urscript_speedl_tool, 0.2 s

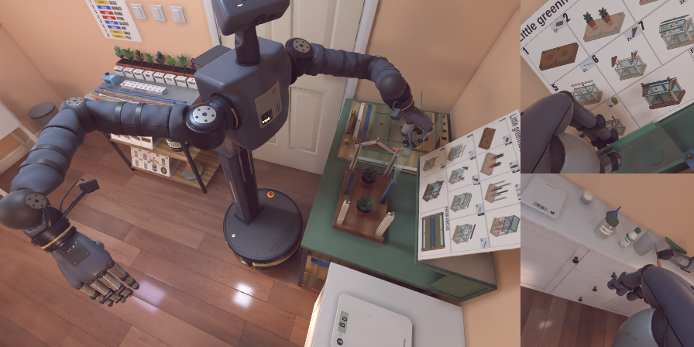R -371 555 170, 0 100 0, 78 0 -63, 96, tips 15 -12 123, 21 106 124, 4 106 125, -13 107 122, -28 104 102. L 448 619 573, 5 100 -7, -95 7 31, 0, tips 15 -38 124, 24 -51 125, 6 -52 125, -10 -43 56, -22 -42 51. Base. Camera 913, -6 79 61, 100 8 0

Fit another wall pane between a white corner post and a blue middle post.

speedl(in_tool([0.000, 0.000, 0.000, 0.00, 0.00, 0.00]), a=5) # right
rq_move(0) # right
set_thumb([0.000, 0.000, 0.000]) # right
set_index([0.000, 0.000, 0.000]) # right
set_middle([0.000, 0.000, 0.000]) # right
set_ring([0.000, 0.000, 0.000]) # right
set_little([0.000, 0.000, 0.000]) # right
speedl(in_tool([-0.002, 0.016, 0.057, 0.07, 0.00, 0.00]), a=5) # left
rq_move(254) # left
set_thumb([0.000, 0.000, 0.000]) # left
set_index([0.000, 0.000, 0.000]) # left
set_middle([0.000, 0.000, 0.000]) # left
set_ring([0.000, 0.000, 0.000]) # left
set_little([0.000, 0.000, 0.000]) # left
set_base([0.000, 0.000, 0.00])
